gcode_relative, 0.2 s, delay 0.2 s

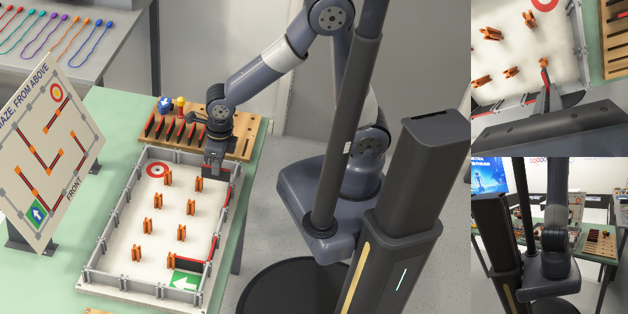R 180 342 95, 0 0 -100, 85 -53 0, 5. Base. Camera -840 743 1168, 67 -30 -68, -35 -94 7

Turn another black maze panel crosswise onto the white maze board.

G91 G1 X0.2 Y-0.1 Z-18.1 A0.0 B0.0 C0.0 S0.3
